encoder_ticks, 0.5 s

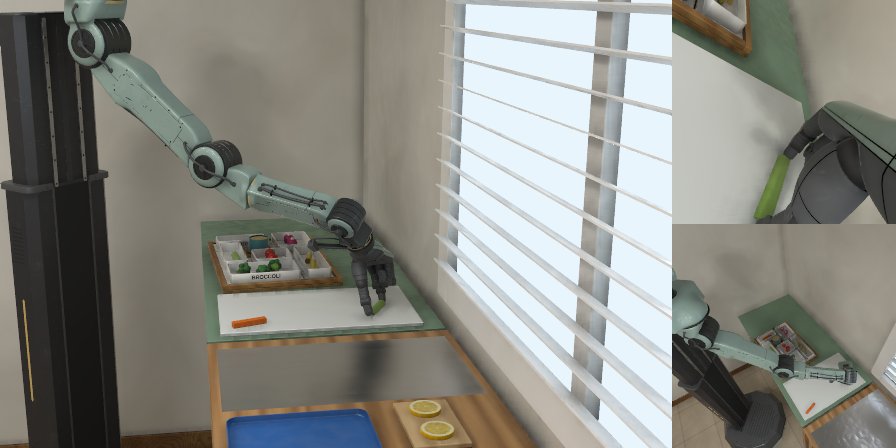R joints -11 44 37 39 -75 -105, 703 246 30, 19 4 -98, -23 97 0, 52, tips 19 7 149, 20 104 150, 8 53 82, -13 49 73. Torso joints 767. Base. Camera 1802 -1480 743, -56 79 -25, 82 57 0
1923,2543,2468,2490,1195,854,52,19,7,149,20,104,150,8,53,82,-13,49,73,767,0,0,2048

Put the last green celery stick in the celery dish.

1916,2474,2697,2478,1056,947,37,19,13,149,20,98,150,8,53,80,-13,50,72,767,0,0,2048
